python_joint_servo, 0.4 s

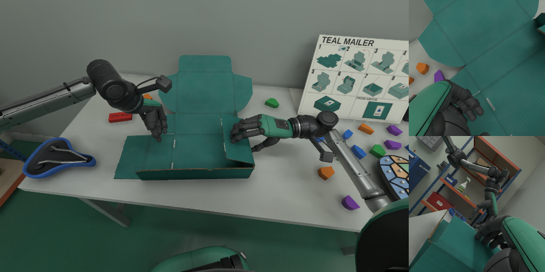R joints 0 37 9 101 115 -80 -82, 404 -216 90, 15 64 -75, 14 74 66, 74, tips 15 2 125, 21 91 125, 4 91 125, -13 91 122, -27 93 108. L joints 81 38 -81 104 67 -70 54, 482 26 107, -32 -11 -94, -92 29 28, 25, tips 15 -27 125, 21 -67 126, 4 -67 126, -13 -68 121, -27 -69 110. Torso joints 242. Base. Head -13 44. Camera 134 -18 508, 61 -16 -78, -22 -97 3
right.servo_j([0.001, 0.654, 0.157, 1.770, 2.008, -1.394, -1.425])
right.gripper.move(0.074)
right.move_thumb(0.015, 0.002, 0.125)
right.move_index(0.021, 0.091, 0.125)
right.move_middle(0.004, 0.091, 0.125)
right.move_ring(-0.013, 0.091, 0.122)
right.move_little(-0.027, 0.093, 0.108)
left.servo_j([1.406, 0.659, -1.411, 1.811, 1.178, -1.230, 0.942])
left.gripper.move(0.025)
left.move_thumb(0.015, -0.027, 0.125)
left.move_index(0.021, -0.067, 0.126)
left.move_middle(0.004, -0.067, 0.126)
left.move_ring(-0.013, -0.068, 0.121)
left.move_little(-0.027, -0.069, 0.110)
torso.move(0.242)
base.move(0.000, 0.000, 0.000)
head.move(-0.225, 0.767)

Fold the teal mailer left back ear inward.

right.servo_j([0.003, 0.655, 0.153, 1.766, 2.004, -1.394, -1.425])
right.gripper.move(0.073)
right.move_index(0.021, 0.092, 0.125)
right.move_middle(0.005, 0.088, 0.126)
right.move_ring(-0.012, 0.092, 0.122)
left.servo_j([1.384, 0.584, -1.355, 1.281, 1.466, -1.194, 0.535])
left.move_index(0.021, -0.067, 0.125)
